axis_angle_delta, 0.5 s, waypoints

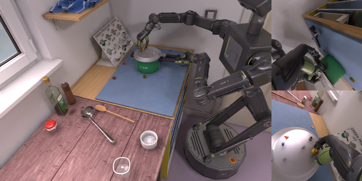R 589 -378 170, 0 -1 -100, 93 38 -1, 31, tips 15 24 125, 24 70 125, 6 69 125, -10 41 64, -22 40 58. L 354 -235 115, 90 -32 -30, 40 88 26, 23, tips 15 -28 124, 24 -65 125, 6 -67 125, -10 -43 56, -22 -42 51. Base. Camera 649 896 877, 2 -74 -67, -100 4 -7

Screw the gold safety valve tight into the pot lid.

right position: 0.0 0.0 0.0; rotation: 0.00 -0.01 1.00 45.1; gripper: 3.1; thumb: 0.0 0.0 0.0; index: 0.0 0.0 0.0; middle: 0.0 -0.1 0.0; ring: 0.0 -0.1 0.2; little: 0.1 -0.1 0.1
left position: 0.0 0.0 0.0; rotation: -0.84 0.29 0.46 0.5; gripper: 1.0; thumb: 0.0 -1.0 -0.2; index: -0.1 0.3 -0.1; middle: 0.0 0.9 -0.3; ring: 0.0 0.0 0.0; little: 0.1 0.2 0.1
base: 0.0 0.1 0.0
